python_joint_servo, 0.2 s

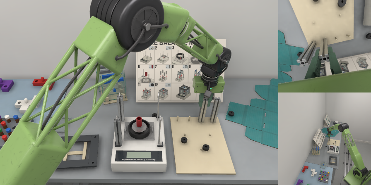R joints 16 44 85 0 51 -49, 928 -240 102, 0 0 -100, -55 84 0, 22. Torso joints 577. Base. Camera 141 -451 814, 64 44 -64, 56 -83 -1
arm.servo_j([0.271, 0.773, 1.482, 0.005, 0.885, -0.857])
arm.gripper.move(0.022)
torso.move(0.577)
base.move(0.000, 0.000, 0.000)

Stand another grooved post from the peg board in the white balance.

arm.servo_j([0.271, 0.764, 1.476, 0.005, 0.901, -0.857])
arm.gripper.move(0.012)
